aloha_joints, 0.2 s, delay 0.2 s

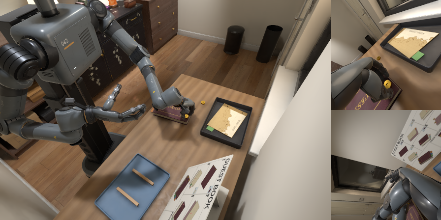R joints -33 22 8 134 -89 33 -127, 430 -171 364, 41 89 21, 87 -32 -38, 96, tips 17 -13 122, 29 106 123, 6 107 125, -18 107 121. L joints 41 11 -56 70 10 -100 118, 593 69 49, -2 -5 -100, -44 -90 6, 32, tips 16 -22 124, 26 -71 125, 6 -71 125, -13 -40 67. Torso joints 743. Camera 716 -585 812, -24 64 -73, 95 30 -5
[0.711, 0.199, -0.985, 1.215, 0.182, -1.743, 2.067, 0.34, 0.016, -0.022, 0.124, 0.026, -0.071, 0.125, 0.006, -0.071, 0.125, -0.013, -0.040, 0.067, -0.575, 0.392, 0.132, 2.340, -1.558, 0.577, -2.220, 1.00, 0.017, -0.013, 0.122, 0.029, 0.106, 0.123, 0.006, 0.107, 0.125, -0.018, 0.107, 0.121, 0.743]

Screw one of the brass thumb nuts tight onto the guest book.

[0.741, 0.115, -0.934, 1.092, 0.188, -1.811, 2.194, 0.34, 0.017, -0.022, 0.123, 0.026, -0.072, 0.125, 0.006, -0.071, 0.125, -0.013, -0.040, 0.067, -0.574, 0.392, 0.133, 2.338, -1.555, 0.579, -2.222, 1.00, 0.017, -0.013, 0.122, 0.029, 0.106, 0.124, 0.006, 0.107, 0.125, -0.018, 0.107, 0.121, 0.743]
